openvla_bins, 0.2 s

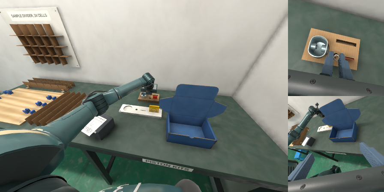R 385 120 120, -42 -1 91, 90 16 42, 110. L 44 -23 749, 10 35 93, 98 11 -14, 13. Base. Head 22 36. Camera 497, 0 -81 -58

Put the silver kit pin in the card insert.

128 128 128 128 128 128 255 131 131 136 128 128 128 20 128 128 128 128 128
